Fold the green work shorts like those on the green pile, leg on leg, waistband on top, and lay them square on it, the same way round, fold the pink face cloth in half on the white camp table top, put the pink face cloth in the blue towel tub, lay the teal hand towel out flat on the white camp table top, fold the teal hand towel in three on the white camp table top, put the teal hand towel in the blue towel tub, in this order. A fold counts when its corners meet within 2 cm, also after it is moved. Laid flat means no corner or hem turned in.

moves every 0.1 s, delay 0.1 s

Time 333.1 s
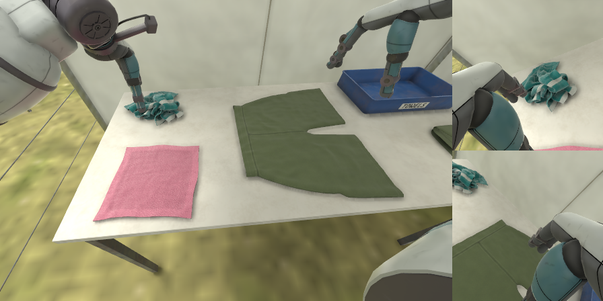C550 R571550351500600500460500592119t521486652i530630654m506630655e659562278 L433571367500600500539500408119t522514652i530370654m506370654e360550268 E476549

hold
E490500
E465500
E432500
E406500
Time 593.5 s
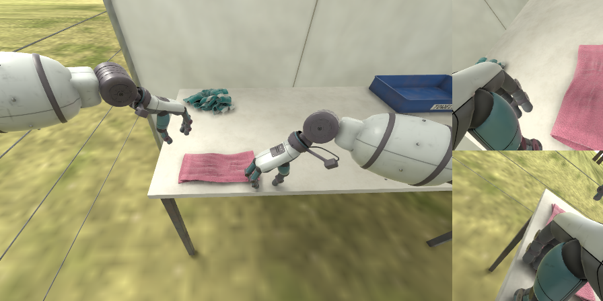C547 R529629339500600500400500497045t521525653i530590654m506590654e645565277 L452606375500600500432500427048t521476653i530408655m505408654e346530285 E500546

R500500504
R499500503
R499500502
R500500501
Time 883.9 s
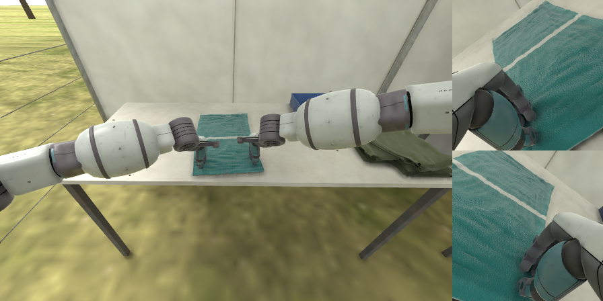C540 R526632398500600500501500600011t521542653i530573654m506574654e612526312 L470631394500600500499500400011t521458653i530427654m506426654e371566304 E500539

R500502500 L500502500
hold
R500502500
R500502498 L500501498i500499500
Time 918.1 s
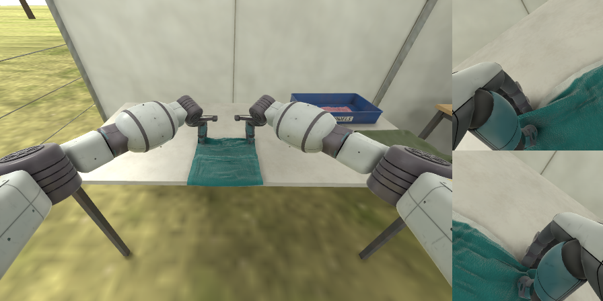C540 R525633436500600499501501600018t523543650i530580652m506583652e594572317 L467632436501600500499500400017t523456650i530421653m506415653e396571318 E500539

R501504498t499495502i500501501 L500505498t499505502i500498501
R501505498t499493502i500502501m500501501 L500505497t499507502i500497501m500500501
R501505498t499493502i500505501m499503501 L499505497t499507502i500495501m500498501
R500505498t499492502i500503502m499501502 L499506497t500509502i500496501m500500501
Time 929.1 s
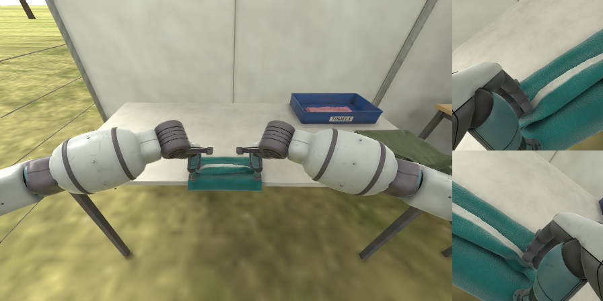C540 R524628376500600495501505600046t521525653i530592654m506591654e625576295 L465627376500600495499495400046t521475653i530409654m506408654e363573295 E500539

R500500492i499499501 L500501492
R500500493 L500500493
R499501493 L500500493
R499500494i500499499 L500500494
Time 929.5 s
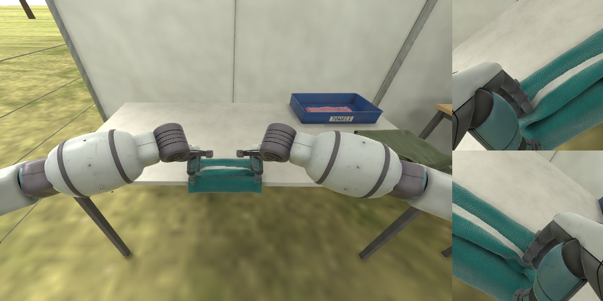C540 R524628373500600495501505600046t521525653i530591655m506591654e627576294 L465627373500600495499495400046t521475653i530409654m506408654e362573294 E500539

R500500495 L500501495
R500500496 L500501496
hold
L500500499
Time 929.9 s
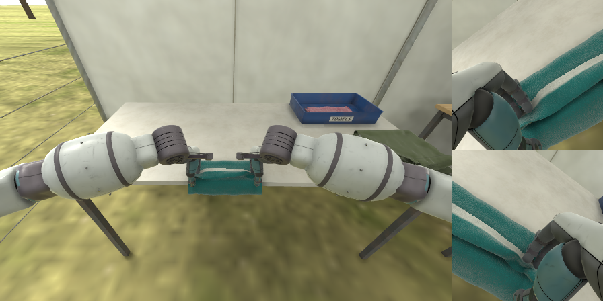C540 R524628370500600495501505600046t521525653i530590655m506591654e627576293 L465628371500600495499495400046t521475653i530409654m506408654e361573293 E500539

R500501500i500501500 Lm501500500
hold
hold
hold
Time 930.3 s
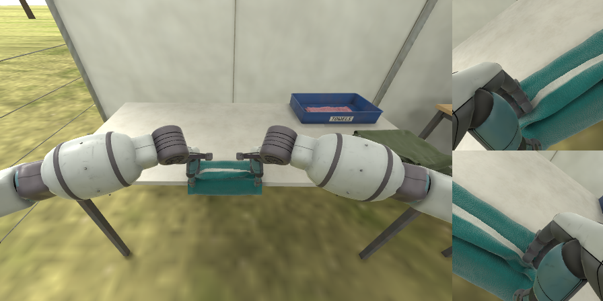C540 R524628370500600495501505600046t521525653i530591655m506591654e627576293 L465627370500600495499495400046t521475653i530409654m506408654e361573293 E500539

Lm500501500
hold
hold
Lm499500500
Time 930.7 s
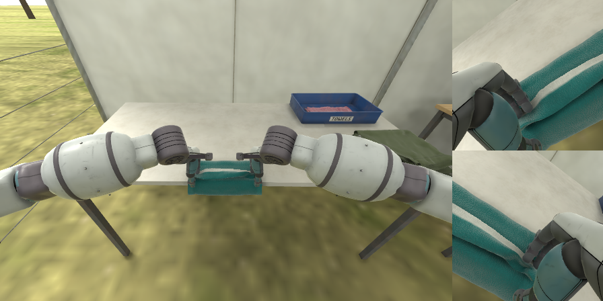C540 R524628370500600495501505600046t521525653i530591655m506591654e627576293 L465627370500600495499495400046t521476653i530409654m506409654e361573293 E500539

L500501500
R500501500
L500502500
hold
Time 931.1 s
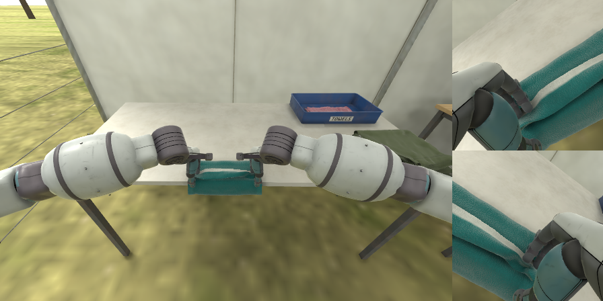C540 R524628370500600495501505600046t521525653i530591655m506591654e627576293 L465628370500600495499495400046t521476653i530409654m506409654e361573293 E500539

Ri501501500
R500501502 L500501502
R500501505 L500501505
R500501508 L500501507
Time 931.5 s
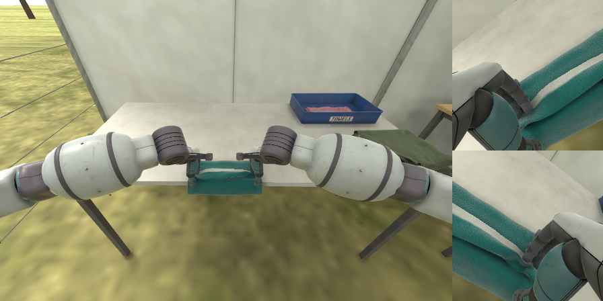C540 R524628371500600495501505600046t521525653i530591654m506591654e627576293 L465628371500600495499495400046t521476653i530409654m506409654e361573293 E500539

R500501508m500501500 L500501508m500499501
R500501508 L500501508
R500501508i499500500 L500501508i500499501
R500501508 L500501508
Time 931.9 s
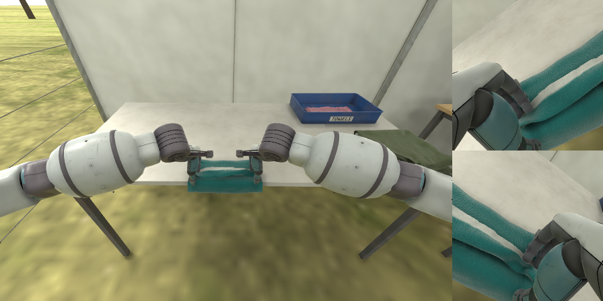C540 R524628374500600495501505600046t521525653i531591654m506591654e626576294 L465628374500600495499495400046t521476653i530409654m505409655e362573294 E500539

R501501507 L500501508
R501501507 L500501507i500498500m501499500
R500501507i500501501m500501501 L500501507
R500501508 L500501508
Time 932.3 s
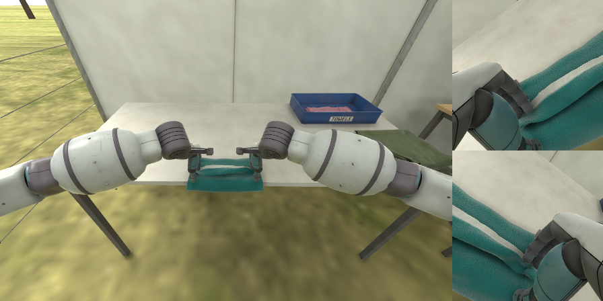C540 R524629377500600495501505600046t521525653i530591654m506591654e625576295 L465628377500600495499495400046t521476653i530409655m506409655e364573296 E500539

R500502508 L500502508
R500502508i500501500 L500501508
R500501507 L500501507m499499500
R500501505m500501500 L500501505
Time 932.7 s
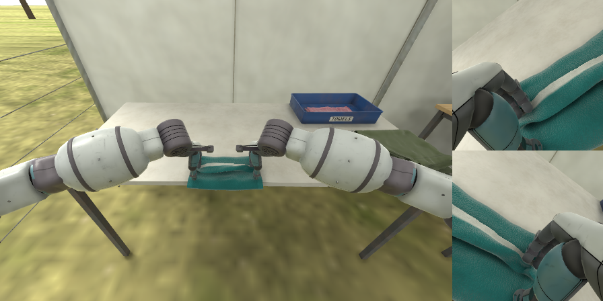C540 R524629380500600495501505600046t521525653i530591655m506591655e624577296 L465628380500600495499495400046t521476653i530409655m506409655e365574297 E500539

hold
L499501501i500499499
hold
hold
Lm500499500
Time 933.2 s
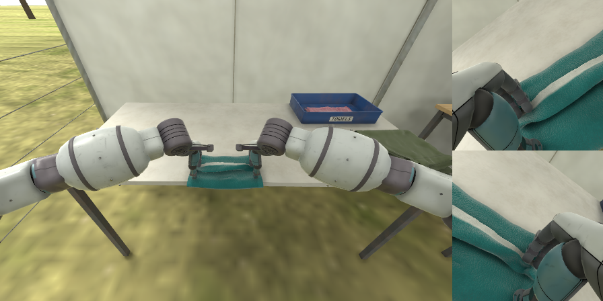C540 R524629381500600495501505600046t521525653i530591655m506591655e623577296 L465628381500600495499495400047t521476653i530409654m506409654e365574297 E500539

Ri500500499m500499500 Lt500499500i500498501m501500500
R500498501 L500498501t500498500m501500500
R500495501t500501500i500499500 L500495501t501495499i500501500m500502500
R500492501 L500492501t500499500i500502500
R500491501t500506499i500497500m500498499 L500491501t500498500i500501500m499500500
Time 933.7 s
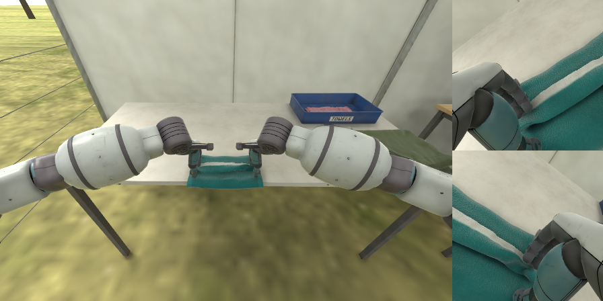C540 R524627381500600495501505600045t521525653i530590654m506590655e623576296 L465626381500600495499495400043t522472653i530409654m506410654e365573297 E500539

R500491502500501500500t500502500i500499500m500498500 L500491502t500493499i500504499m500502499
R500492503t500502500i500498500m500499500 L500493503t500499500i500502500m500502500
R500495504499500500500t501508499i500494499m500497500 L499496504499500499500t500499500i500504500m500503500
R500498505t500501500i500498500m500498500 L500498506t500500501m500503501
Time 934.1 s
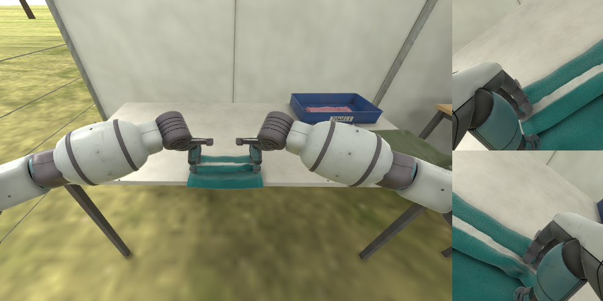C540 R524624382500600495502505600040t522528653i530589654m506589654e623575297 L465624382500600495499495400037t522469653i530411654m506412654e365572298 E500539

R500500508t500499500m500499500 L500500509i500503500m500503500
R500500511t500502500i500498500m500498500 L500500511t500498500i500501500m500501500
R500500513t499498501i500500501m500499500 L500500513t501490498i500506499m500503499
R500500514t500502500i500497500m500496500e494496506 L501500514t500498500i500501500m500502500e506496507
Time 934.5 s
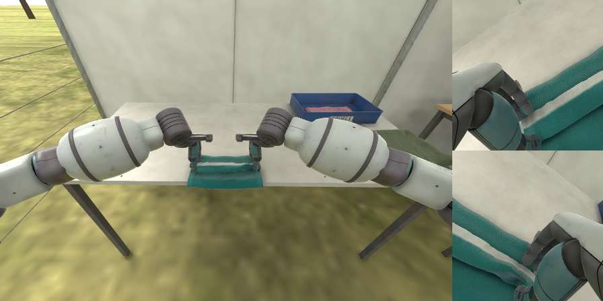C540 R524624386500600494501506600035t522531652i530585654m506586654e621575299 L465623386500600494499494400034t522469653i530414654m506414654e367572299 E500539

R500500515499500500500t499503500i500496500m500496500 L501500514499500500500t500497500i500503500m500504500
R500500514t500504500i500494500m500496500 L500500513t499500501i500502501m500504501
R500501511m500496500 L499501511t500498500m500504500
R500501508t500503500i500497500m500496500 L500501508t500498500i500504500m500504500
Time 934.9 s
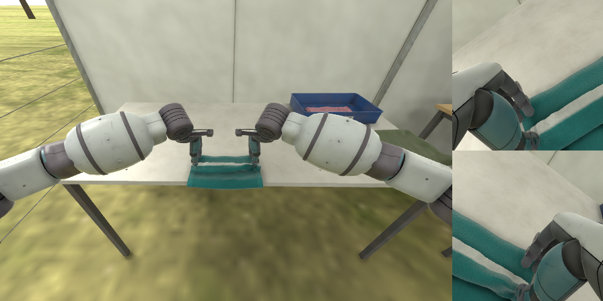C540 R524624392500600493501507600027t521534653i530581655m506582654e619574301 L465623392500600493499493400026t522464653i530418654m506419655e369571301 E500539

R500502504t500503500 L500502505t500497499i500502499m500501499
R500503502t500499500i500498500m500501500 L500504502t500492498i500505498m500503499
R500506502t500505499i500494499m500499500 L500506501t500499500i500501500m500501500
R500508501t500501500i501500500 L500508501t500498500i500502500m500501500
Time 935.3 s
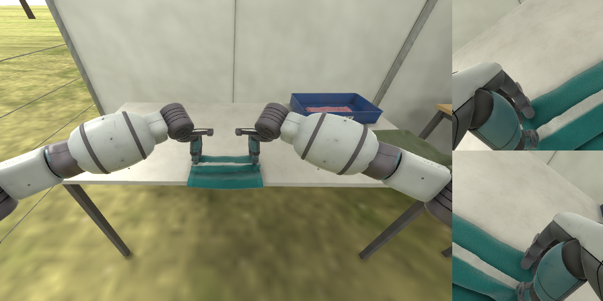C540 R524625394500600493501507600023t522535653i530578655m506580654e618574302 L465625394500600493499493400017t522459652i530422653m506422654e371571302 E500539

R500509501t500503500i500498500m500499500 L500509501t501494499i500504500m500502500
R500508501t501507499i500496499m500497499 L500508501t500503501i500498501m500499501
R500505500t500500501i500502500m500500501 Li500498501
hold
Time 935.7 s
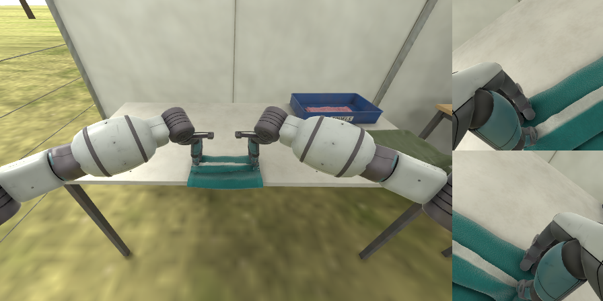C540 R524628394500600493501507600014t522541652i530574654m506578654e617576302 L465628394500600493499493400015t522458652i530423654m506422654e371573302 E500539

Rt499495502m500501501 L500500500
Rt499496501
R500501500
Rt499497500
hold
R500501500 L500501500
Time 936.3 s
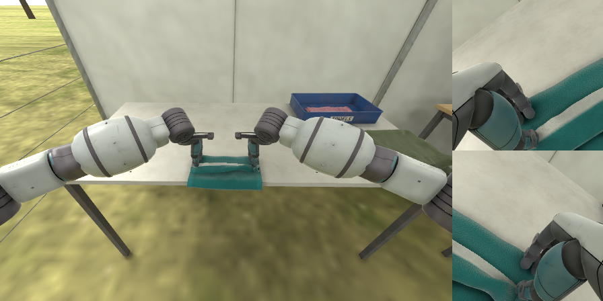C540 R524628394500600493501507600021t521537654i530579654m506578655e617576302 L465628394500600493499493400020t522462653i530421655m506422655e371573302 E500539

Rt500499500 L500502500
R500502500 L500503500
L500503500
L500503499
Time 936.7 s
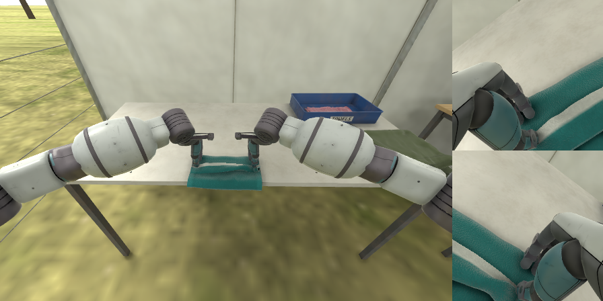C540 R524629394500600493501507600021t521537653i530579654m506578655e617576302 L465629394500600493499493400020t522462653i530421655m506422655e371574302 E500539

R500502500
L500502500t499501500
Rt500500499
L500503500m500500499
R500502500
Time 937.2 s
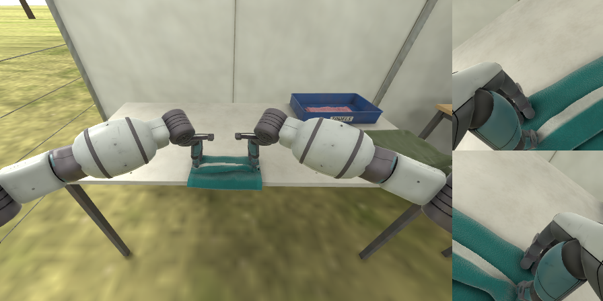C540 R524629394500600493501507600021t521537653i530579654m506578655e617576302 L465629394500600493499493400020t521462653i530421655m506422655e371574302 E500539

Rt500498500
Rt500502500i500499500m500498499 Li500501500
Rt501505499i500496499m500497499 Lm500500501
Rt501509498i500494498m500496498
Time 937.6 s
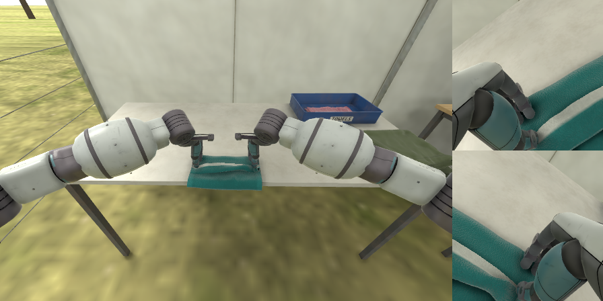C540 R524629394500600493501507600020t521537652i530578654m506578654e617576302 L465629394500600493499493400020t521462653i530422655m506422654e371574302 E500539

Rm500497499 Lt500502501
Rt500505499
Rt500501500i500500501 Lm500499500
Ri500501501
Rt500499501 Lt500501500i500499500
hold
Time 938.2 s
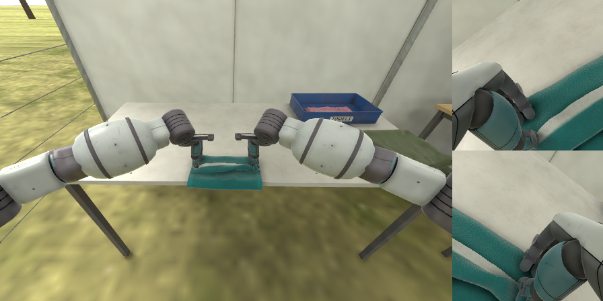C540 R524629394500600493501507600010t522543651i530574653m506574653e617576302 L465629394500600493499493400020t521463654i530422655m506422654e371574302 E500539

R500501500498500500500t500497502i500502501m500500501 L500502500499500500500m500499501
R500502501496500500500
R500502502495500500500 L499503500499500500500
R500502501494500500500i500499500m500499500 L499503500499500500500
R500502501495500500500
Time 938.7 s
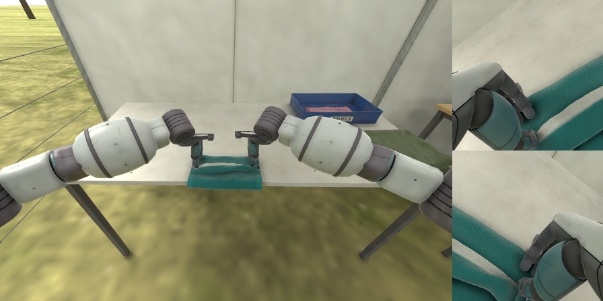C540 R524629394500599488501512599012t522542653i530575654m506574654e616576303 L465629394500600492499492400020t521462653i530422655m506422655e371574302 E500539

Rt499499500 L500502500499500500500
R500503500 L500503500
hold
hold
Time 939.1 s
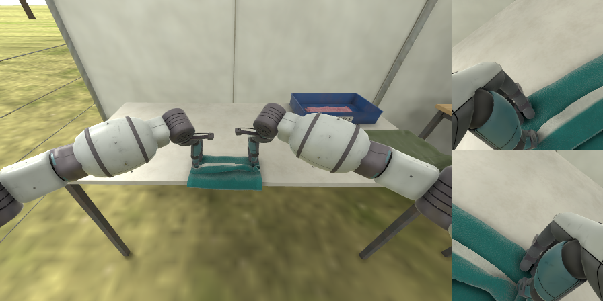C540 R524630394500599484501516599012t522541653i530574654m506573654e615576304 L465629394501600491499491400020t521462653i530422655m506422655e372574302 E500539

hold
hold
Ri500501500
Lm499499500
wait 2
R500503500
R500504500
hold
R500504499t499499500 Lt499504500i501498501m501497501
Rt499498501i500502501m500501501
Rt499496501i500504501m500505501 Lt500505499m501496500
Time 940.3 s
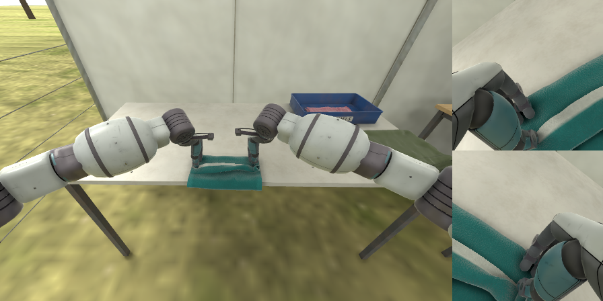C540 R524630394500599484501516599012t522541653i530574654m506573654e615576304 L465629394501600491499491400021t521462653i530421655m505421654e372574302 E500539

Rt500494500i500505500m500507500 Lt500504500i500498500
R500504500i500506500m500507500
Rt500494500i500506500m500506500 Li500497500m500497501
Rt499494501i500506501m500505501 Lt500499500i500503499m500499500
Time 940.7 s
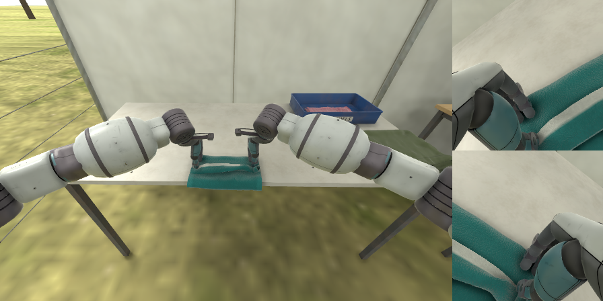C540 R524630394500599484501516599018t522539652i530577654m506577653e615576304 L465630394501600491499491400025t521466653i530420655m506419654e372574302 E500539

Rt499494501m500505501 Lt500495499i499506499m500501500
Rt499494501i500506502m500505502 Lt501491499i499508499m500502500
Ri500506502 Li499506499
Rt499493501i500509502m499507502 Lt501494499
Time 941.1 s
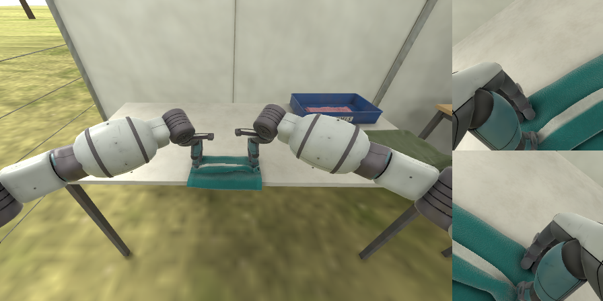C540 R524630394500599484501516599023t521536653i530578654m506580653e615576304 L465630394501600491499491400020t522463652i530425654m506420653e372574302 E500539

R500504499501500500500 L500502500t500499499i500499499m500499500
R500504498503500500500t500493501i500509501m499507502 L500502498501500500500t499503501i501495501m500499501
R501504498503500500500t500493501i500510501m500508502 L500502498t499509501i501489501m500495501
R501504498502500500500m500507502 L500502498501500500500t499507502i500492502m500498501
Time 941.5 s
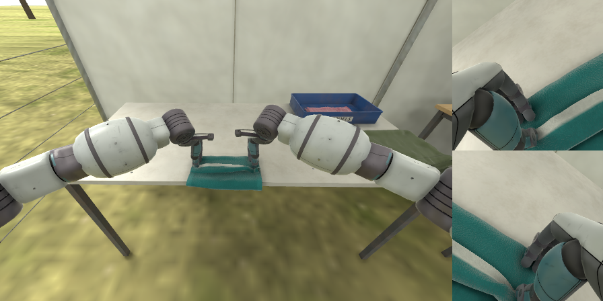C540 R524630393500599486501514599031t521532653i530582655m505583654e615576303 L465630394501600492499492400015t522459652i529426653m506420654e371574302 E500539

R501504498502500500500t500493500i500511500m500509501 L500503498501500500500t499511501i500490501m499494501
R501505498502500500500t500494500i500509500m500507501 L500503498t500506501i500494501m499497501
R500505498502500500500t500491500i500511500m500509501 L500503498501500500500t500510500i500491500m499493500
R500505497502500500500m500508501 L499502498t500506500i500495500m500496500
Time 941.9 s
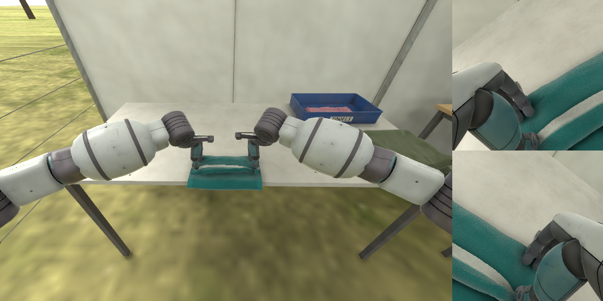C540 R524630392500599489501511599039t521529653i530590654m506588655e617577302 L465630393501600494499494400030t521467653i530417655m506417654e370574301 E500539

R500505497t500488500i501509500m500510500 L499503498t500509500i500492500m500493500
R501505498501500500500t500489500m500509500 L500503498t500507501m500494501
R501505498502500500500t499488500i501507500m500509500 L500503498501500500500t500510500i500490500m500491500
R500505498t498488500i500507500m500509500 L500502499i500492500
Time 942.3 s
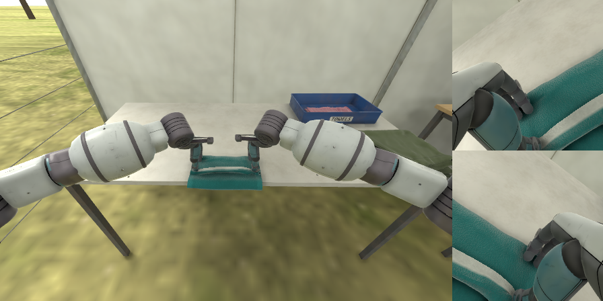C540 R524630391499600491501509600052t523523653i530596654m506594654e618577301 L465630391501600494499494400042t522474653i530411654m506412654e370575301 E500539

R500505497m500508501 L500502498t499510500i500489500m500490500
R501505497501500499500t497489500i500506500m500508501 Lm500492501
R501504498t498498501i500503501m500505501 L500502499t498510500i500489500m500490501
R501504498501500500500t499509500i500496500m500499500 L500502498501500501500
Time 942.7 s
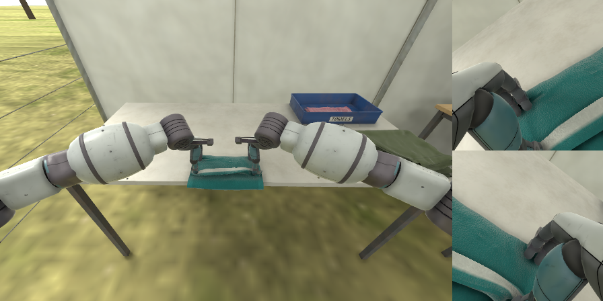C540 R524630390500600494502506600068t522513653i530601654m506601654e619578300 L465630390501600495499495400057t522481653i530403654m506403654e369575300 E500539

R501504498t500517500i499492500m500495500 L500503498t499509500i500490500m501491500
R501504498t501521498i499488499m500493499 L500503499
R501504498500500500500t501514498i500491499 L499502499t501500500i500497500m500496500
R500504498501500500500t500507499m500496500 L499502499t501489500i500506500m500504500
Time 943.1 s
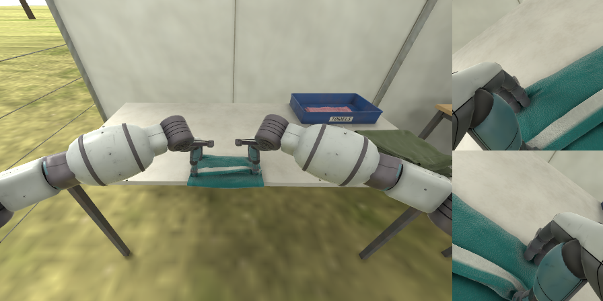C540 R524630389500600495502505600052t522525653i530596654m506598654e619578299 L465630389500600497499497400075t520490653i530395654m506395654e368575299 E500539

Rt500501500i500497500m500497501 Lt501478499i500514500m500509500
Rt500498501i500499501 L500502500t502472497i500519499m500512499
Rt500497501 Lt501478497i500515499
Rm500498500 Lt501489498i500509499m500507499
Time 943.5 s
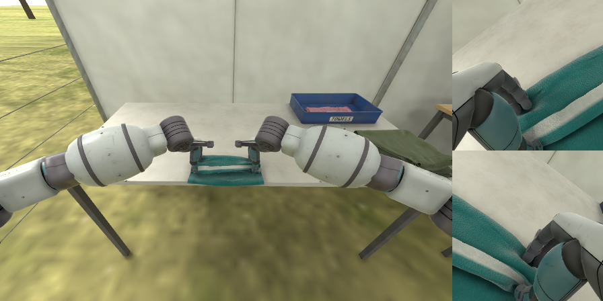C540 R524630389500600496502504600041t522531652i530591654m506594654e620579299 L465630389500600497499497400049t522472652i530405654m506402654e368575299 E500539

R501503499 Lt500499500m500506500
Lt499504501i500501500
Lt499505502i500500501m500503501
Rt499498501 L500501500t499504502
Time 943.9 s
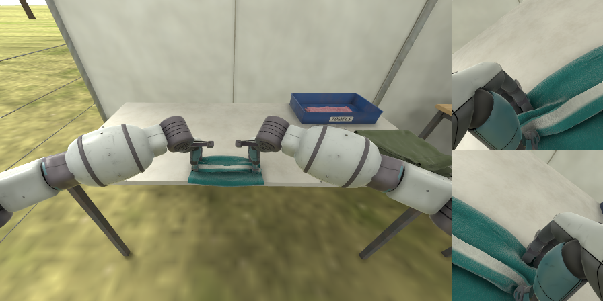C540 R524630388500600496502504600041t522530653i530591655m506592654e620579298 L465630389500600497499497400032t523464651i530413653m506409653e368575299 E500539

Rt499497501 Lt499503501
Lm500502500
Rt500498500
Lt500501500
Lt500502500
R500502500 L500500500i500499500
R500499500 L500497500
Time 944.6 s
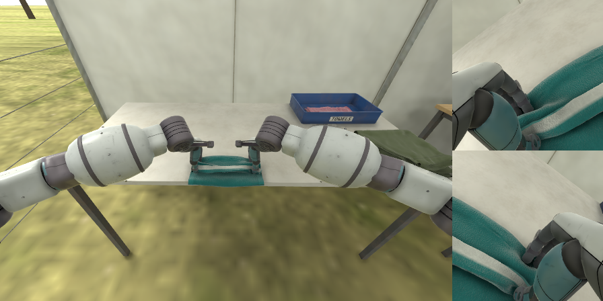C540 R524630388500600496502504600043t522529653i530591655m506592654e620579298 L465630389500600497499497400036t522469653i530413654m506411654e368575299 E500539

R500496500 L500494500
R500492500 L500491501500500499500
R500489500500499500500 L500489501t500501500i500499500
R500488501t500496500i500503500m500502500e502491502 L500488501t500505501i500496501m500496501
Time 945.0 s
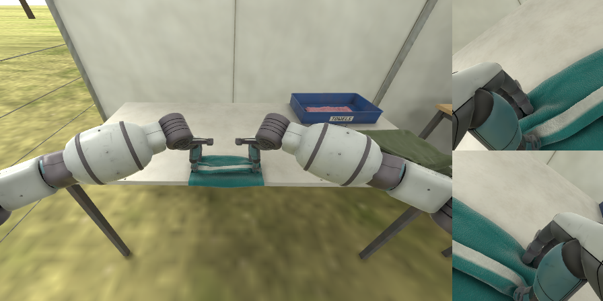C540 R524628388500600496502504600043t522528653i530591655m506592654e620578298 L465627388501600496499496400037t521470653i530412654m506412654e368574299 E500539

R500488501t500496500i500502500m500501501 L500488501501500500500i500497501m500498501
R500488503501500500500t500492500i500505500m500505501 L500488503t500508500i500494500m500494500
R500489504502500500500t500497500i500501500m500501500 L500489504501500500500t500503500i500499500m500499500e500493503
R500489505t500497500i500501500m500501500 L500490505501500500500t500504500i500497500m500496500e500492503
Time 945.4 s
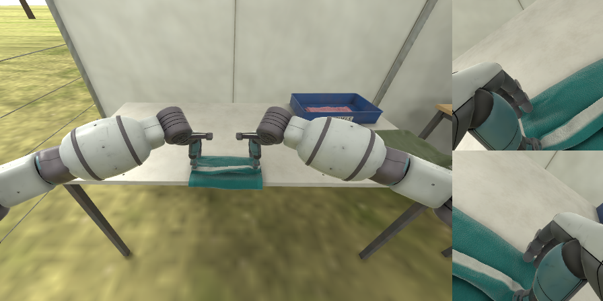C540 R524622389500600498501502600053t521521653i530595655m506595655e621575299 L465621390501600498499498400049t521477653i530407655m506407654e368572300 E500539

R500490505501500499500t500501500i500499500m500499500 L500491505501500500500t500501500i500499500m500499500
R500492506 L500492506501500500500
R500495504501500500500 L500495505501500500500
hold
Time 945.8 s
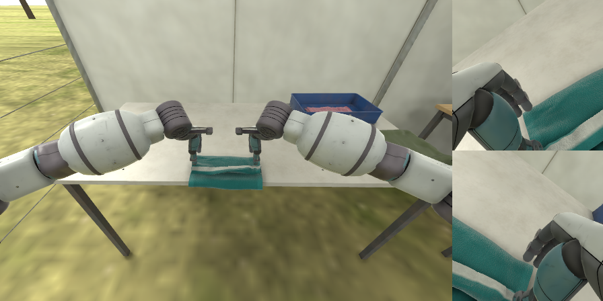C540 R524619392500600499501501600052t522522653i530594655m506594655e620573301 L465618392501600499499499400051t521478653i530406655m506406654e368570300 E500539

hold
hold
hold
R500502495t500499500i500501500m500501500 L500502493t500501500m500499500
R501503490t500498500i500502500m500502500 L501503486t500502500i500499500
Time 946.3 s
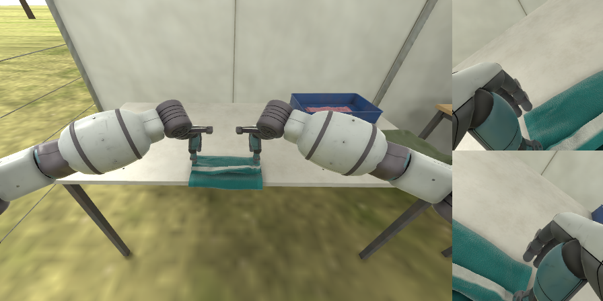C540 R524618392500600499501501600051t522522653i530594655m506594655e620573300 L465618392501600500499500400051t521478653i530406655m506406654e368570301 E500539

R501503488t500497500i500503500m500503500 L501504484t500504500i500497500m500497500
R501503489t500498500i500501500m500501500 L501504485500500501500t500502500i500499500m500499500
R500504491501500500500t500496500i500503500m500503500 L501505488t500504500i500496500m500496500
R500505493t500498500i500501500m500501500 L501506490t500501500i500499500m500499500
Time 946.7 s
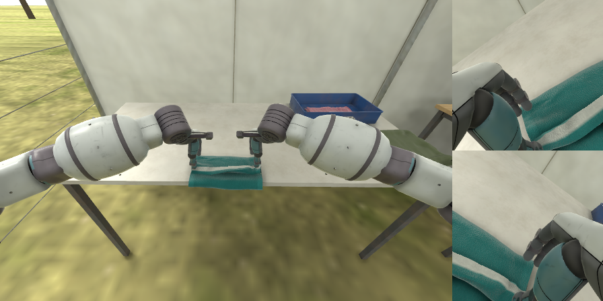C540 R525620387500600499501501600056t521520653i530596655m506597655e622574299 L465619386500600500499500400056t521480653i530404655m506404654e366571298 E500539

R500506495t500496500i500503500m500503500 L500506493500500500500t500503500i500496500m500497500
R500506496t500498500 L500507495
R500508498i500502500 L500508496
R500510498e501501499 L500509497
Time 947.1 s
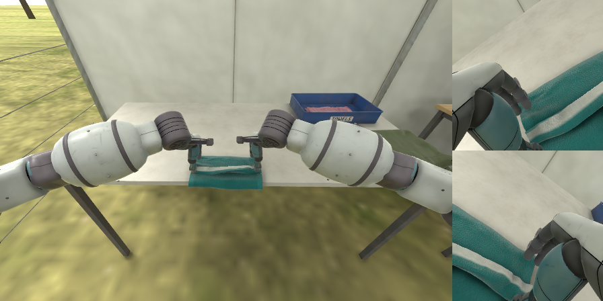C540 R525622385500600500501500600062t521517653i530599655m506599655e623576297 L466622383500600500499500400061t521483653i530401655m506401654e365573297 E500539

R500511499 L500509498e499500499
R500510499 L500509499
R500509499 L500508499
R500508499 L500508498
